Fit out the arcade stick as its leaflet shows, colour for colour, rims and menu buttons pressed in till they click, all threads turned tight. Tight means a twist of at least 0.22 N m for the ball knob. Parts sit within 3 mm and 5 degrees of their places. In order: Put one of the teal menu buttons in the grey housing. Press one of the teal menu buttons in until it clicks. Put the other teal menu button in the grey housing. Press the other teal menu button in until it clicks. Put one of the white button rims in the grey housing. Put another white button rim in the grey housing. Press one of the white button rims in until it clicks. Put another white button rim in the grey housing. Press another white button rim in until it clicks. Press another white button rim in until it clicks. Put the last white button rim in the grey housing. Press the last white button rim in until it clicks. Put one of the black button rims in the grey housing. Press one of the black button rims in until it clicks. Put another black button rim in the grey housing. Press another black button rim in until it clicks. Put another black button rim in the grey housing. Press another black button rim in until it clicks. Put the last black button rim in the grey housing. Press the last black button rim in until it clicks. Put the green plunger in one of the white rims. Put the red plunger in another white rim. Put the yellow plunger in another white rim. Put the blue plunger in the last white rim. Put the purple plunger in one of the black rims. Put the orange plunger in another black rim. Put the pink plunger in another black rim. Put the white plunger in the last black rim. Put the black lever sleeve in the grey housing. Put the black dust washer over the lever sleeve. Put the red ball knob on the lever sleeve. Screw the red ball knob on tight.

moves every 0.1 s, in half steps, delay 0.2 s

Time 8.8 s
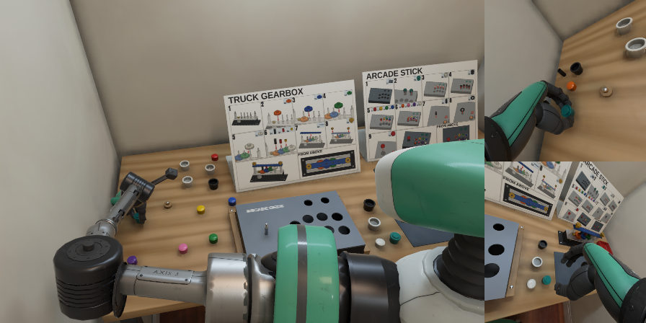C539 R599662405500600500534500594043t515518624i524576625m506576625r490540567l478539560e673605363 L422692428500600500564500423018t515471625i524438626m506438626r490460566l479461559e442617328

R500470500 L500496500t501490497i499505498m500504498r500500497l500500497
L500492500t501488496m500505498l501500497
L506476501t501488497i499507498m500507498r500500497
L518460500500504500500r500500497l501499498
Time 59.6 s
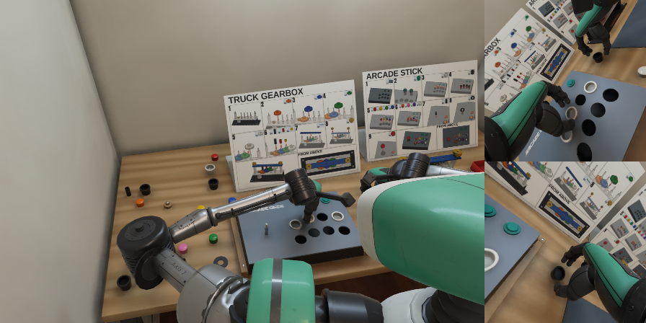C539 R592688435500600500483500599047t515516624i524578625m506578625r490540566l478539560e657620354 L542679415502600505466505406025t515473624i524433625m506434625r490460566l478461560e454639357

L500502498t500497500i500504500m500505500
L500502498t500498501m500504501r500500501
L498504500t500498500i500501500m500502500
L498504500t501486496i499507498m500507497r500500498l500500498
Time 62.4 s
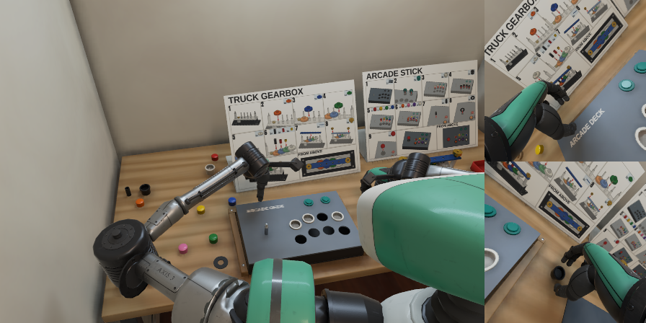C539 R592688435500600500483500599047t515516624i524578625m506578625r490540566l478539560e657620354 L503675440500600502495502400047t515485624i524422626m506422626r490460566l478461559e446634349

L408500561498480502500
L411498565498480502500e515494522
L416500570500480502500
L431498582502484502500
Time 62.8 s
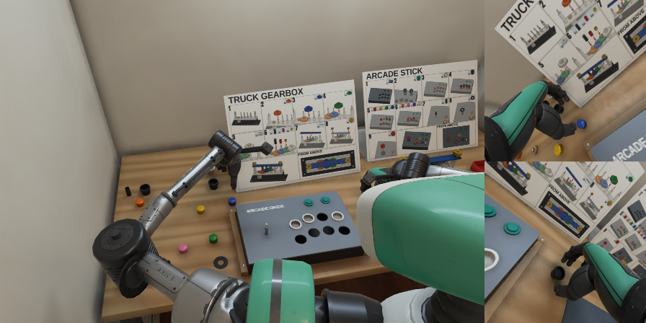C539 R592688435500600500483500599047t515516624i524578625m506578625r490540566l478539560e657620354 L484675453500600500509500400047t515485624i524422626m506422626r490460566l478461559e448633352

L448500592502490502500
L465508598
L480520594
L491536567
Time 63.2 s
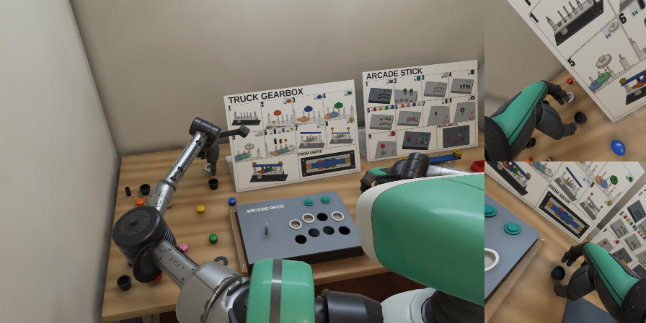C539 R592688435500600500483500599047t515516624i524578625m506578625r490540566l478539560e657620354 L472676471501600499518499402047t515485624i524422626m506422626r490460566l478461559e459634364

L497544538
L498538514
L501526504
hold
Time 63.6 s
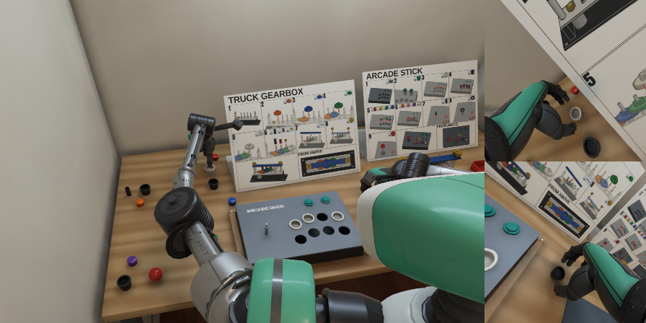C539 R592688435500600499483500599047t515516624i524578625m506578625r490540566l478539560e657620354 L470683480500600499517499402047t515485624i524422626m506422626r490460566l478461559e472635372

L502504500
hold
hold
hold
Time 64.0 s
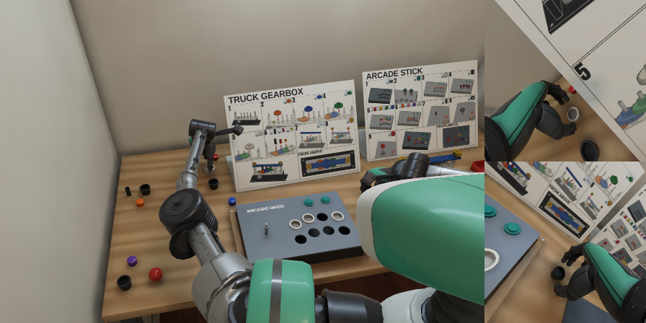C539 R592688435500600500483500599047t515516624i524578625m506578625r490540566l478539560e657620354 L470686480500600500518500402047t515485624i524422626m506422626r490460566l478461559e472636371

L500500500
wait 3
L502512496
L503526494
L501534496
L500532498
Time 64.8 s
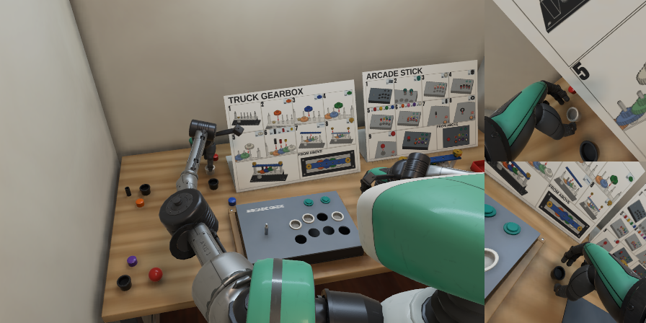C539 R592688435500600500483500599047t515516624i524578625m506578625r490540566l478539560e657620354 L471688480500600500518500402047t515485624i524422626m506422626r490460566l478461559e472637371

L500526498
L500516498
L500508500
hold
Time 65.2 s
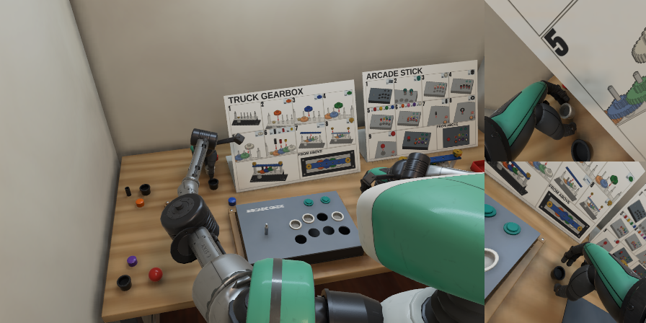C539 R592688435500600499483500599047t515516624i524578625m506578625r490540566l478539560e657620354 L471694480500600500518500402047t515485624i524422626m506422626r490460566l478461559e472639371

L500504498498502500500
hold
L500504500498500500500
hold
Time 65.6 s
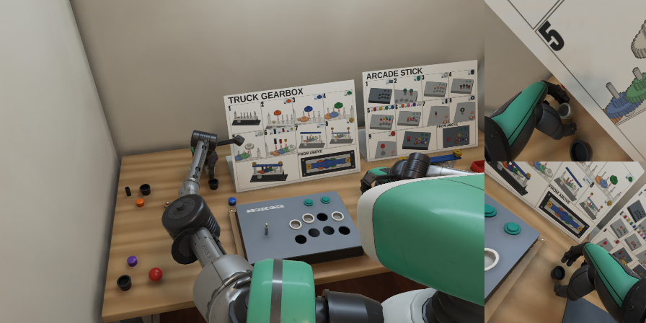C539 R592688435500600500483500599047t515516624i524578625m506578625r490540566l478539560e657620354 L471694480500600500517500401047t515485624i524422626m506422625r490460566l478461559e473639371

hold
L500494498t500497500i500503500m500503500
L500486498t500492500i500509500m500509500
L498486500t500489500i500513500m500512500
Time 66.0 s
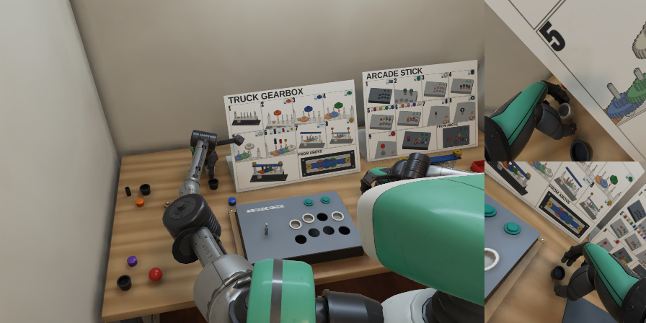C539 R592688435500600500483500599047t515516624i524578625m506578625r490540566l478539560e657620354 L471694480500600500517500401046t515484624i524423626m506423625r490460566l478461559e473639371

Lt500489500i500512500m500512500
Lt500490500i500506500m500506500
Lt500501500m500501500
Lt501496498i499503498m500503498r500500499
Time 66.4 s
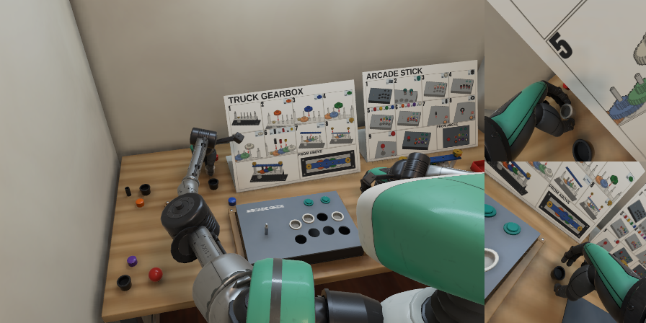C539 R592688435500600500483500599047t515516624i524578625m506578625r490540566l478539560e657620354 L471692480500600500517500401025t515475625i524435626m507435626r490460566l478461559e473638371

L500498500t501491497i499506498m500505497r500500497l501500497
L500496500t501487496i499506498m500506497
L500492500t501488497r500500497
L500474498t501488497r500500497l501499498
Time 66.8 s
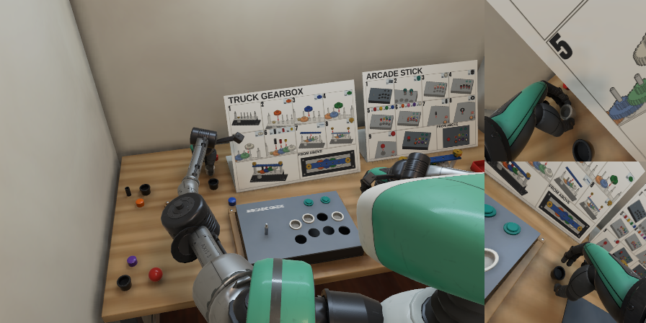C539 R592688435500600500483500599047t515516624i524578625m506578625r490540566l478539560e657620354 L471692480500600500517500401023t515474624i524436625m507435625r490460564l479461557e473638371

L502450498i499506499r500500497l501499498
L505422493r500500497l500500498e475468493
L508406483r500500497l500500498e467464488
L517410464e453472474
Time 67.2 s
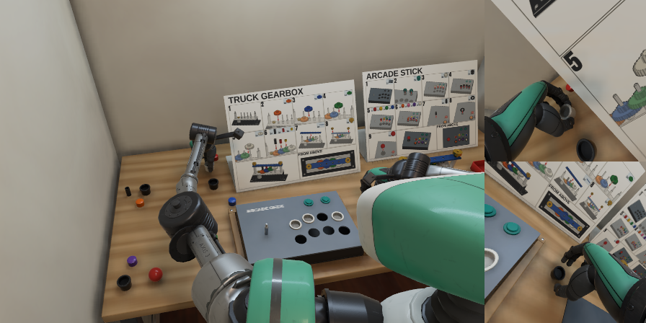C539 R592688435500600499483500599047t515516624i524578625m506578625r490540566l478539560e657620354 L471685480500600500517500401022t515474624i524437625m507435625r490460561l479460555e470635371

L529428445m499506498r500499497l500499498e444484463
L542460425e437494454
L553486414
L567500414498504498500r499499499l500499499
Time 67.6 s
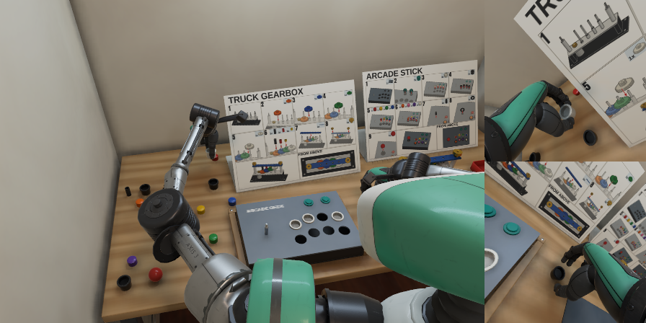C539 R592688435500600499483500599047t515516624i524578625m506578625r490540566l478539560e657620354 L475668471499600501517501401022t515474624i524437626m506435625r491460558l479459552e458631363

L579500419498510498500
L588500429498512498500
L595500436496514499500r500498499
L596502440496514499500
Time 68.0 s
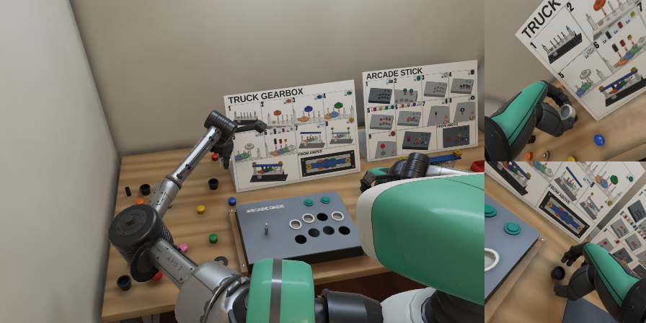C539 R592688435500600499483500599047t515516624i524578625m506578625r490540566l478539560e657620354 L492667453500600501512501401022t515474624i524437626m506435625r490459557l478458551e451632355

L598500442498514500500e507502507
L598500442498514498500e511500511
L598498442498514498500e514502516
L596500440498514500500
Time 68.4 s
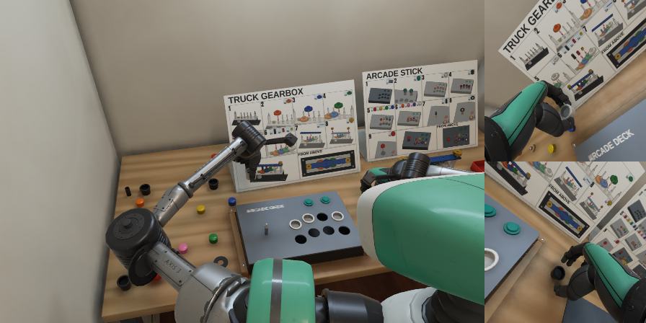C539 R592688435500600500483500599047t515516624i524578625m506578625r490540566l478539560e657619354 L512667441500600501503501400022t515474624i524437626m506435625r490457556l478458551e452632356

L596500442498514500500
L596500444500514500500
L594504441500512500500
L592512441498512500500e539510529
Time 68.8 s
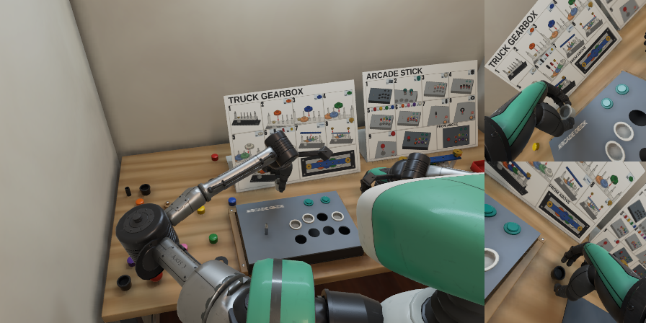C539 R592688435500600499483500599047t515516624i524578625m506578625r490540566l478539560e657620354 L529667430500600500494500400022t515474624i524437626m506435625r490457556l478458551e457634361

L588522445498514498500e541512527
L568532460500512498500e532516518
L544542473500508500500
L520534488
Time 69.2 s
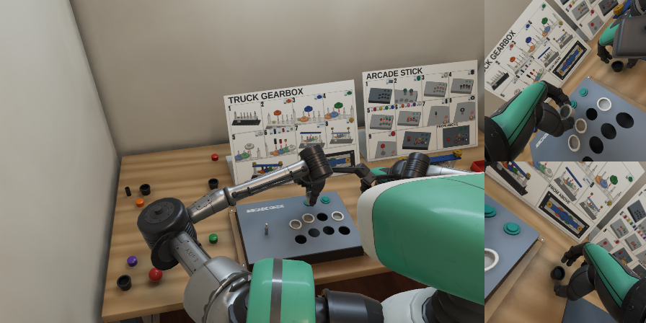C539 R592688435500600500483500599047t515516624i524578625m506578625r490540566l478539560e657620354 L548671419500600500485500401022t515474624i524437626m506435625r490457556l478458551e465637367

L505526495
hold
Lt500489498i499506498
hold
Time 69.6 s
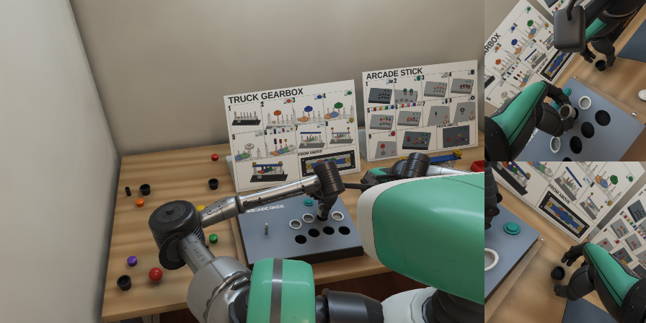C539 R592688435500600500483500599047t515516624i524578625m506578625r490540566l478539560e657620354 L552678416500600500483500402022t515474624i524437626m506435625r490457556l478458551e466640367

L500500500
hold
hold
hold
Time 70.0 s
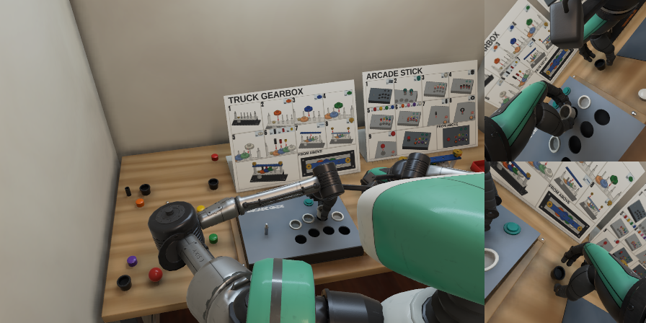C539 R592688435500600500483500599047t515516624i524578625m506578625r490540566l478539560e657620354 L552678416500600500483500402022t514474624i523438625m506436625r490457556l478458551e466640367

R498510502 L504504502
R498522502500498498500 L507510505
R498530502 L505512505
R498528502 L499508504
R498522500 L498506502
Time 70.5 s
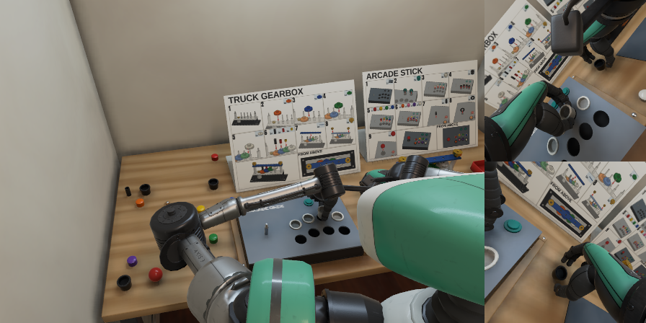C539 R592693435501600499482501598047t515516624i524578625m506578625r490540566l478539560e656621355 L553680417500600500483500402022t514474624i523438625m506436625r490457556l478458551e467641367

R500514500 L498506502
R500508500 L500506500
L500506498
L500506500
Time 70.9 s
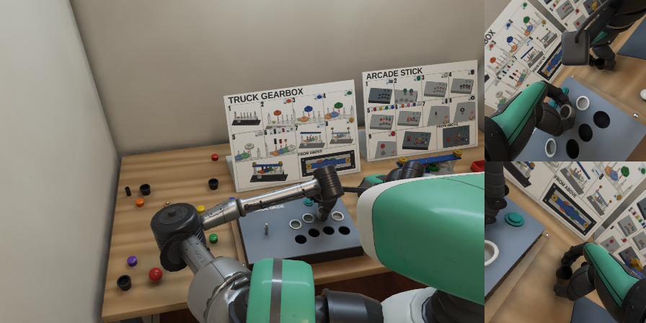C539 R591695435501600500482500598047t515516624i524577625m506578625r490540566l478539560e656623356 L553680418500600500483500402022t514474624i523438625m506436625r490457556l478458551e467641367

hold
L500500500
hold
Ri500501500 L500500500t501488497m500505499
Rt499500500
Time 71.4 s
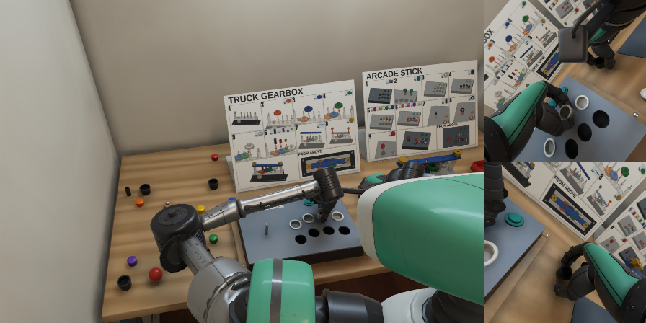C539 R591695435501600500482500598047t515516624i524577625m506578625r490540566l478539560e656623356 L553681417500600500483500402022t514474624i523438625m506436625r490457556l478458551e467641367

Ri500501501 Lt501491498i500504499m500504499
Lt501497499i500501499m500501499
L500502500t500501500i500499500m500500499
R502504498500500500500i500502500 Lt500501500m500499500
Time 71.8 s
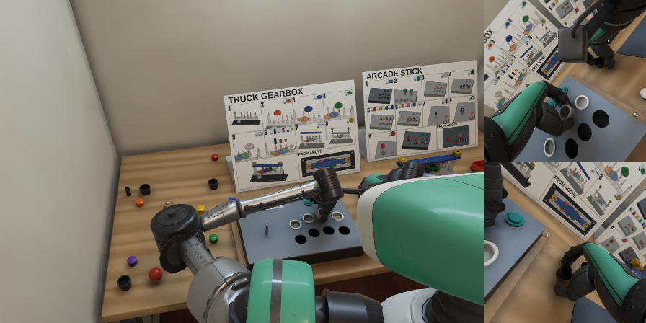C539 R591695435500600500482500598047t515516624i524577626m506578625r490540566l478539560e656623356 L552681417500600500483500402024t514475624i524437625m506435625r490457556l478458551e467641367

Lt500502500i500498500m500498500
Rt501500500 Lt500502500i500497500m500497500
Lt500505500i500492500m500494500r500501501l500501501
L500496500502500498500t501506500i500490500r500501502l500502504
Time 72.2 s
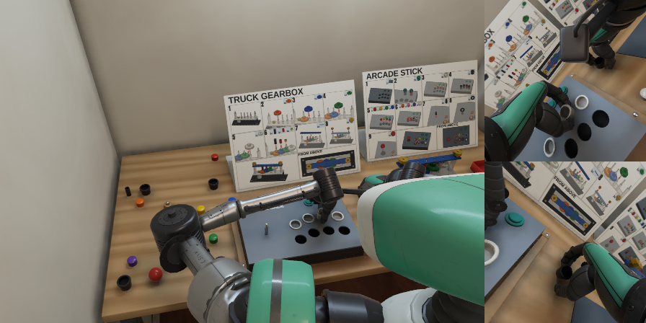C539 R591695435500600500482500598047t515516624i524578626m506578625r490540566l478539560e656623355 L552681417500600500483500402028t514476624i524435625m506432625r490457556l478458551e467641367

L498490500504500499500i500490500r500502506l500501503
L496484499506500499500t501501500i500496500r500501504l501501505
L496486499506500499500t500498500i500501500r500503504l501501504
L498492500r500502503l501501504
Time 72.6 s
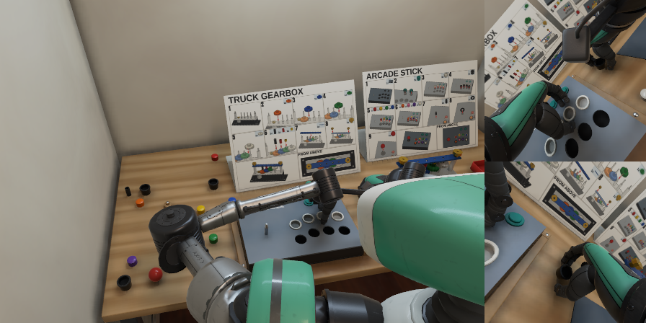C539 R591695435500600500482500598047t515516624i524578625m506578625r490540566l478539560e656623355 L552680417501600503483503402040t515482624i524425625m506428625r490459561l478460555e466641366

Lr500501503l500500502
Ll500500502
Lr500499502
Lt500498500i500501500m500503500r500499502
L500500500502500500500t500493500i500507500m500508500
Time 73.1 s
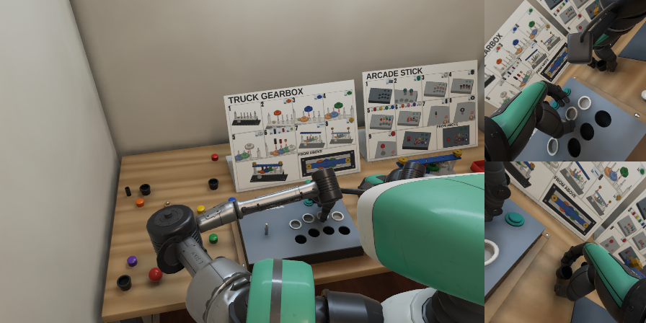C539 R591695435500600500482500598047t515516624i524578625m506578625r490540566l478539560e656623355 L552679417501600504483504402037t515479624i524428625m506428625r490461565l479461559e465641366

Rt501499501 L502502502t500489500i500510500m500510500
Lt500490500i500510500m500505500
L500504500t500497500i500504500m500504500
R500504500 Lt500498500i500502500
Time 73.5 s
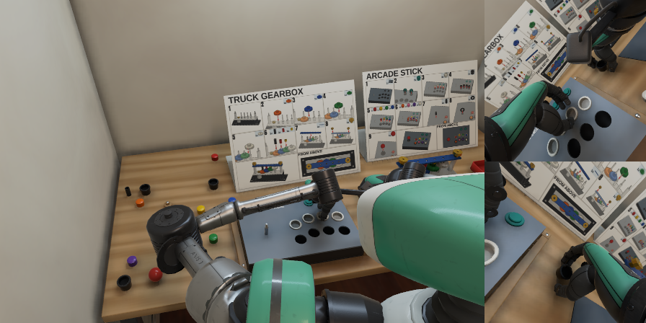C539 R592695435500600500482500598047t515516625i524579626m506578625r490540566l478539560e656623355 L552679418501600505483505402016t515469624i524438625m506437625r490460566l479461560e465641366

Ri500499500 L500502500t501496499i500502500m500504499r500500499l500500499
L500502500t500500501i500501500m500501500r499500500l501500500
Rt501500500 L500506500t501496499i500502500m500503499r499500500
L500510500t501486496i499507498m500507498r500500498l500500498
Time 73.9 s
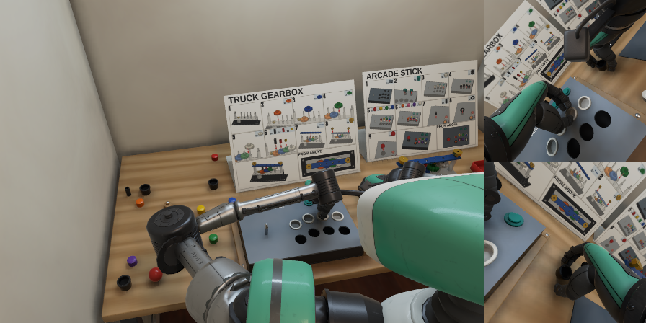C539 R592695435500600500482500598048t515516625i524578626m506578625r490540566l478539560e656623355 L552680417501600505483505402012t515467624i524439625m506440625r490460565l479461559e465641366

L500514500t500500501i500499500m500499500r501500500l499500500
L500520502t500503501l500500501
Rt501499499 L500520500t499508502i501495502m500494502l501500501
L498520500m501494503
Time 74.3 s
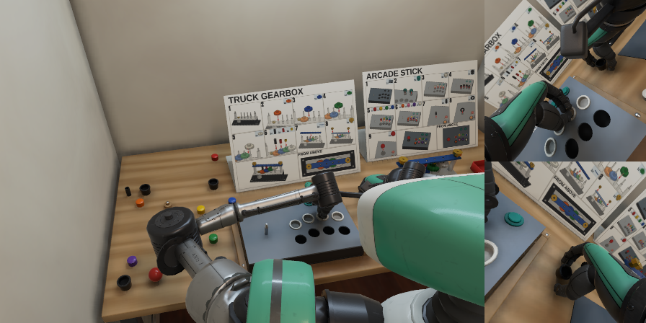C539 R592695435500600500482500598047t515516625i524578626m506578625r490540566l478539560e656623355 L552681418501600506483506402004t515462623i523444623m506443623r490460565l478461559e465642365

L498520498t500506501i501493503m501494503
Rt499500500 Lt500506501i501491503m501494503
Ri500499499 Lt500507501i501490503m500493503
Lt500508502i502489503m500493503
Li502488503m500492503
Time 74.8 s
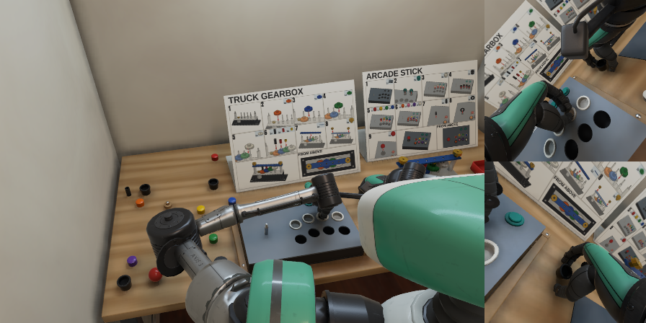C539 R592695435500600500482500598047t515516624i523577625m506578625r490540566l478539560e656623355 L552681418502600507483507402006t515464623i523444624m506441624r491460566l479461560e465642365

R500502502t500502500i500498500m500498500 L498518500t500513502i502484503m501489503
R500494502t500508501i500493501m500492501 L498502500t500521502i502476503m501481503
R500486502t500511501i500489501m500489501 L492482501t500530501i502469501m500474502e496484501
R500486502t500511500i500489500m500488500 L467466502496498501500t499534500i500488499e477474491
Rt500502499i500498499m500498499 L437458504498494500500t499519500i499500499m499496499
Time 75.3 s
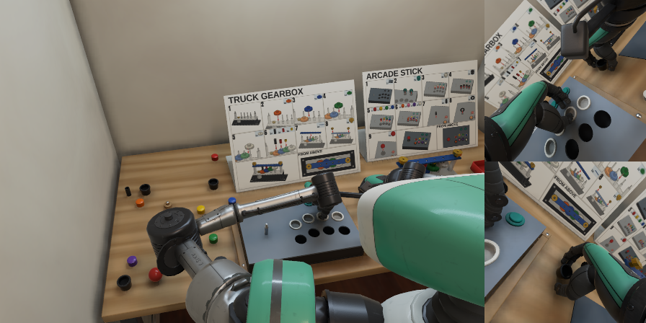C539 R592694436500600500482500598030t515524625i524569626m506569626r490540566l478539560e656622355 L551679418501600505483505402050t515483625i525417626m507419627r491460566l479461560e465641366

Rt500506498i500497499m500497499r500500499l501500499 L410464507498492500500t500498500i499506500m500505499
Rt501511497i500495499m500496498r500500497l501500497 L396474509498492500500t500490500
Rt501513497i499493499m500493498 L392484512496492501500t500491500i500502500
Rr500500497l501500497 L392486512496492501500i500501500
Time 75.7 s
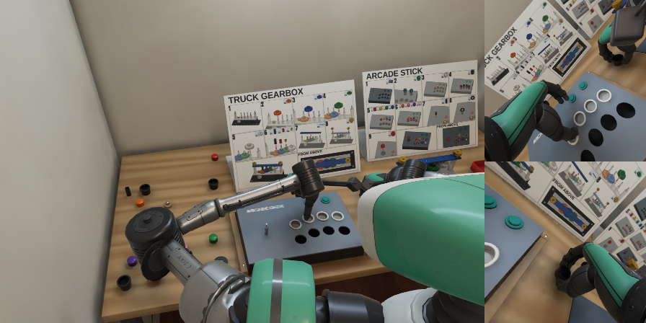C539 R591693435500600500482500598024t515528624i524566625m506566625r490540565l479539558e656622355 L535673419501600504487504401053t515489624i524421626m506421625r491460566l479461560e453636357

R502498500r500500497l501501497 L390486512498490500500m500501500
R500492498 L390484510498490500500
R497476496r500500497l500500498 L392486510496490501500
R491460489500498500500r500501497l500500498 L398486511496492501500
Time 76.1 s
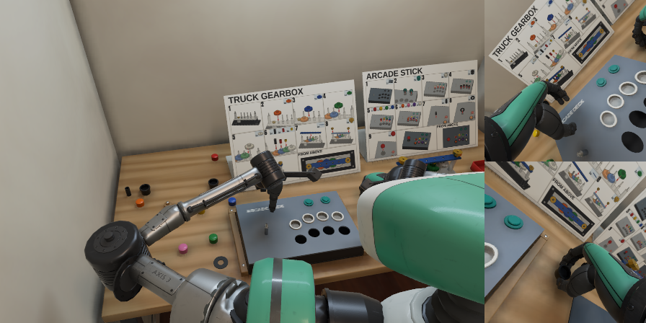C539 R591692435500600500482500598023t515528624i523566625m506566625r490540561l479540554e656622355 L509669422500600502495502400048t515485624i524422626m506422625r491460566l479461560e442630344

R476446471500488500500 L416490509498494500500
R458442450500480500500 L439492506500494500500
R446444435500478500500r500501498l500501499e507468493 L467496502
R441452428500480500500e503468494
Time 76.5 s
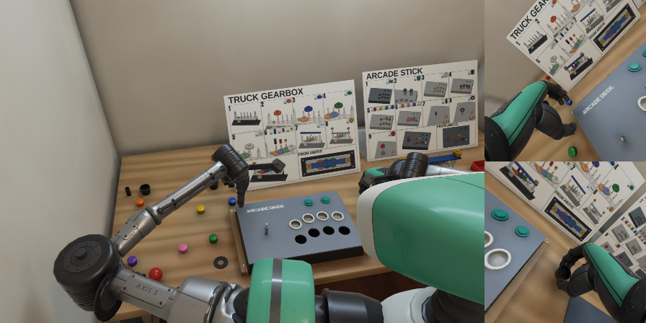C539 R585682428500600500473500596023t515528624i523566625m506566625r490541558l479540553e658617354 L493667423500600501499501400048t515485624i524422626m506422625r491460566l479461560e437626334

R437458425498480500500
R437462427498478500500r500501499l500501499
R438478430498474500500
R446492437500474500500
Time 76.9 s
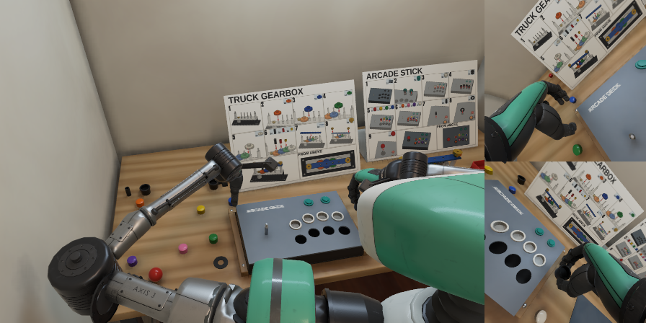C539 R572673413500600501459500591023t515528624i523566625m506566625r490542557l478541551e658611353 L493668423500600501499501400048t515485624i524422626m506422625r491460566l479461560e437626333

R463516455500484500500
R479532475
R491534491498498502500
R498524498
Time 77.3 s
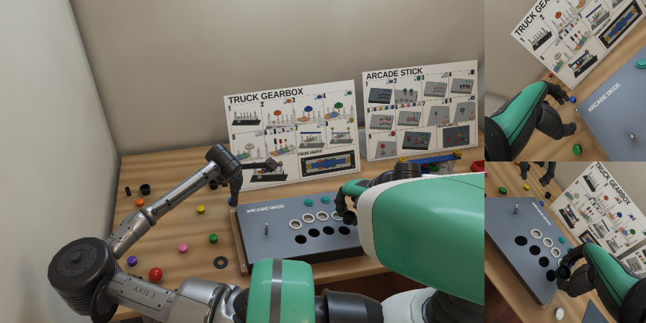C539 R565676405501600501450500587023t515528624i523566625m506566625r490542557l478542551e656612354 L493668423500600501499501400048t515485624i524422626m506422625r491460566l479461560e437626333

R500512500
hold
hold
hold
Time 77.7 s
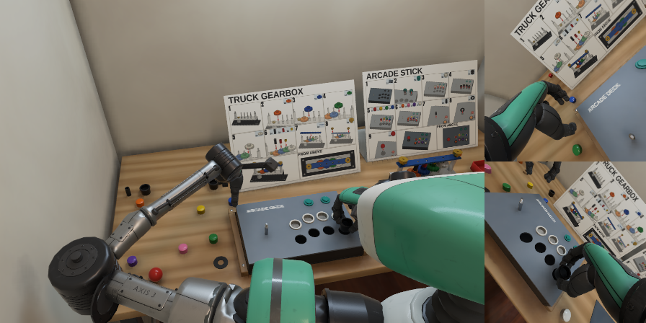C539 R565679404500600500449500586023t515528624i523566625m506566625r490542557l478542551e656614355 L493667423500600501499501400048t515485624i524422626m506422625r491460566l479461560e437626333

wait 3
R500506500
R498510500
R500512500
R500508502
R502506502
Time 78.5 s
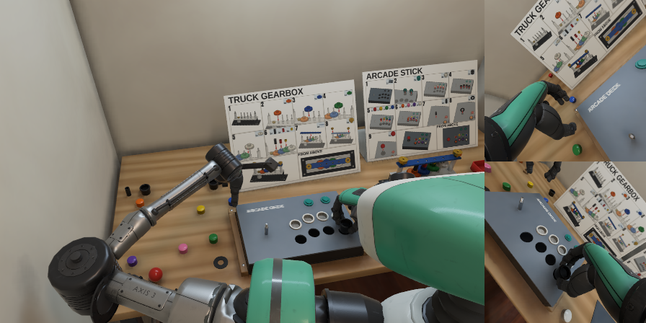C539 R565681405500600500449500586023t515528624i523566625m506566625r490542557l478542551e656615355 L493668423500600501499501400048t515485624i524422626m506422625r491460566l479461560e437626333

R502504502
R502506500
R500508498
hold
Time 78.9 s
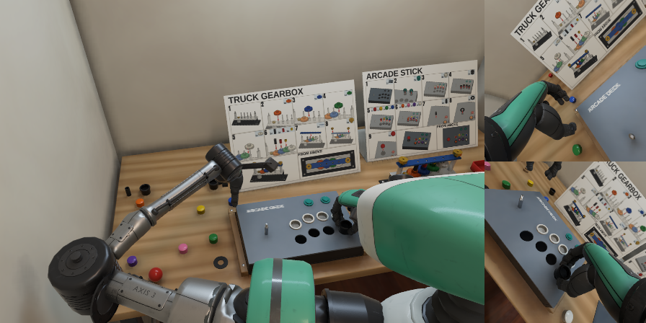C539 R565682405500600500449500586023t515528624i523565625m506565625r490542557l478542551e656615355 L493668423500600501499501400048t515485624i524422626m506422625r491460566l479461560e437626333

R500504500
hold
hold
R500502500t501506499i500497499m500498499
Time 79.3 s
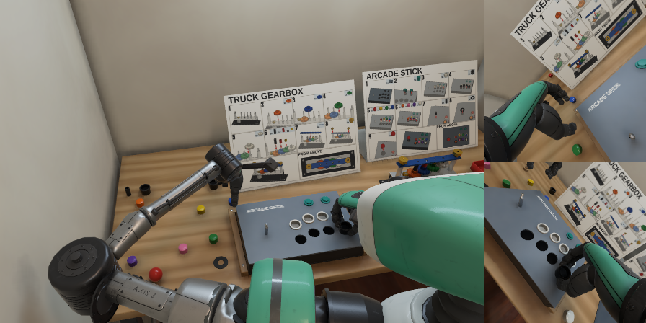C539 R565683405500600500449500586023t515528624i524566625m506566625r490542557l478542551e656616355 L493668423500600501499501400048t515485624i524422626m506422625r491460566l479461560e437626333

R500504500t500499500i500499500m500499500
Ri500501500m500501500
Rt500498500i500502500m500502500
Rt500498500i500503500m500503500
R500502500t500497500i500504500m500503500
R500498500502500500500t500495500i500505500m500503500
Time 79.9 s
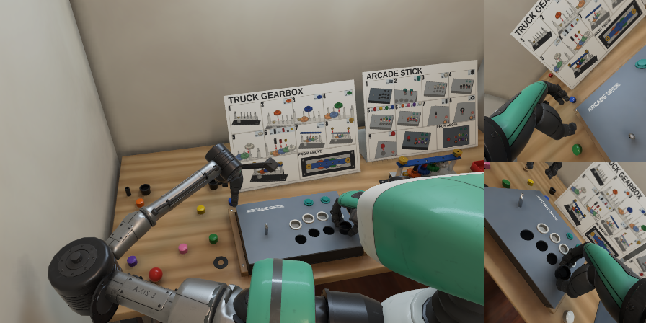C539 R565683405500600500449500586026t515527624i524567625m506568625r490542557l478542551e656616355 L493668423500600501499501400048t515485624i524422626m506422625r491460566l479461560e437626333

R500492500506500503500t500495500i500505500
R500486500508500503500t500496500i500502500
R500484500506500503500t500499500m500501500r500499504l500499503
Rm500501500
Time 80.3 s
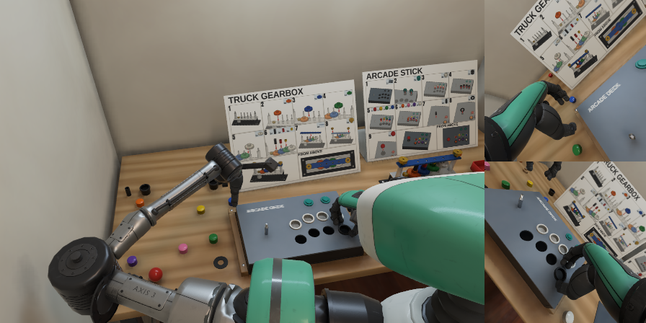C539 R565681405499600504450496586035t515521624i524572625m506571625r490542557l478542551e657616354 L493668423500600501499501400048t515485624i524422626m506422625r491460566l479461560e437626333

R500496500r500497504l501498506
Rm500501500r500499505
Rl500500503
Rt500501500i500498500m500498500r500501504l500500503
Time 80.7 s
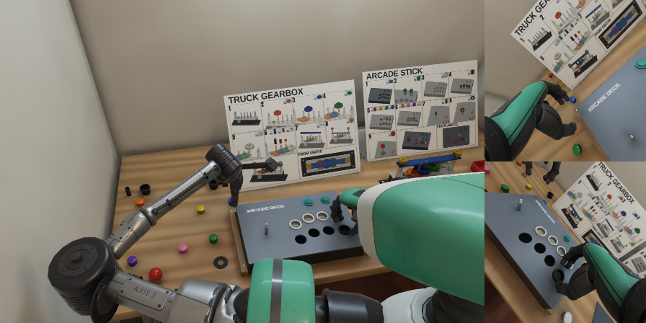C539 R565680405498600504450495586035t515521624i524572625m506572625r490540562l479539557e657616354 L493668423500600501499501400048t515485624i524422626m506422625r491460566l479461560e437626333

R500500500500500502500t500507500i500493500m500492500
Rt500510500i500490500m500489500
R500502500t500502500i500499500m499500500
Rt501507499i499497499m500497499r500500499l500500499
